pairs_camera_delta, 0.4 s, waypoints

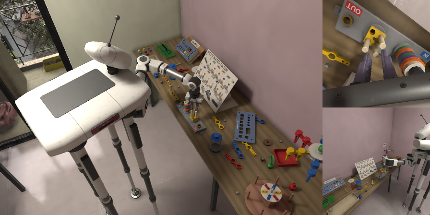R 228 6 1693, 10 70 71, -92 -21 34, 21. Base. Camera 1334, -10 -71 -70

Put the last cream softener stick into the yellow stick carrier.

position x=-27 y=-66 z=-5 rotation rx=+0.1 ry=+0.4 rz=+0.3 | base forward=+0 left=+0 turn_left=+0.0
